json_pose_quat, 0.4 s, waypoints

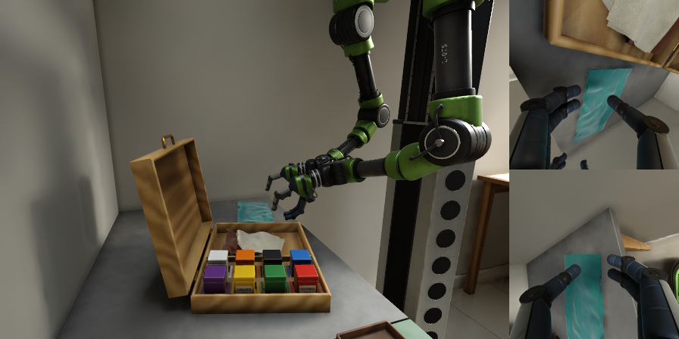R 356 -252 57, 58 -36 -73, -79 -4 -61, 38, tips 0 -28 146, 12 27 147, -12 27 147. L 363 -30 58, 58 -16 -80, 82 13 56, 38, tips 0 28 145, 12 -27 147, -12 -27 147. Base. Camera 530 827 399, -8 -97 -22, -100 9 0
{"right": {"position": [0.356, -0.252, 0.057], "rotation": [0.101, -0.631, 0.684, -0.352], "gripper": 0.038, "thumb": [0.000, -0.028, 0.146], "index": [0.012, 0.027, 0.147], "middle": [-0.012, 0.027, 0.147]}, "left": {"position": [0.363, -0.030, 0.058], "rotation": [0.282, 0.642, 0.698, 0.143], "gripper": 0.038, "thumb": [0.000, 0.028, 0.145], "index": [0.012, -0.027, 0.147], "middle": [-0.012, -0.027, 0.147]}, "base": [0.000, 0.000, 0.000]}

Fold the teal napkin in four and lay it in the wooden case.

{"right": {"position": [0.345, -0.252, 0.083], "rotation": [0.082, -0.634, 0.692, -0.334], "gripper": 0.043, "thumb": [0.000, -0.030, 0.146], "index": [0.012, 0.030, 0.147], "middle": [-0.012, 0.030, 0.147]}, "left": {"position": [0.354, -0.030, 0.084], "rotation": [0.263, 0.652, 0.701, 0.123], "gripper": 0.043, "thumb": [0.000, 0.031, 0.145], "index": [0.012, -0.029, 0.147], "middle": [-0.012, -0.029, 0.147]}}
